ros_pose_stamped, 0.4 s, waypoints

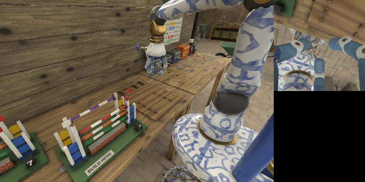R 402 32 1137, 1 -1 -100, -12 -99 1, 34, tips 0 -25 147, 21 12 146, -21 12 147. Base. Camera 37 543 1407, 59 -61 -53, -72 -69 0
pose: {position: {x: 0.4018, y: 0.0316, z: 1.1370}, orientation: {x: 0.998, y: -0.059, z: 0.007, w: 0.005}}
gripper: {position: 0.0336}
thumb: {thumb_x: 0.0000, thumb_y: -0.0250, thumb_z: 0.1465}
index: {index_x: 0.0215, index_y: 0.0121, index_z: 0.1462}
middle: {middle_x: -0.0214, middle_y: 0.0124, middle_z: 0.1469}
base: {forward: 0.0000, left: 0.0000, turn_left: 0.000}

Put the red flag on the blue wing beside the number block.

finished: true
